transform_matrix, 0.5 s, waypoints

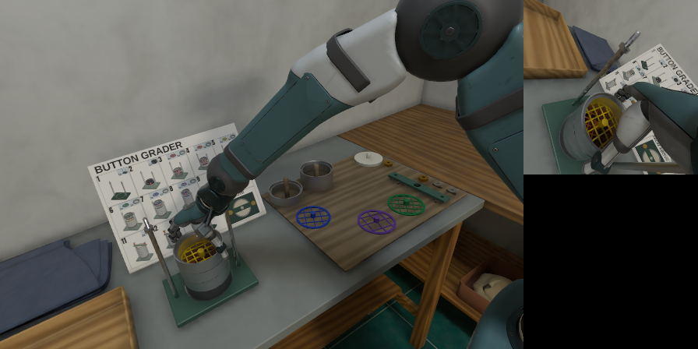R 642 164 129, 0 0 -100, 97 25 0, 96, tips 15 -24 117, 21 117 117, 4 118 118. Base. Camera 177 376 586, 63 -58 -51, -72 -68 -11
matrix: -0.247 0.969 0.003 0.642 0.969 0.247 0.001 0.164 0.000 0.003 -1.000 0.129; gripper: 0.096; thumb: 0.015 -0.024 0.117; index: 0.021 0.117 0.117; middle: 0.004 0.118 0.118
base: 0.000 0.000 0.000

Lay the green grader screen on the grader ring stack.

matrix: -0.247 0.969 0.003 0.642 0.969 0.247 0.001 0.150 0.000 0.003 -1.000 0.189; thumb: 0.015 -0.018 0.121; index: 0.021 0.108 0.123; middle: 0.004 0.109 0.124
base: 0.000 0.000 0.001
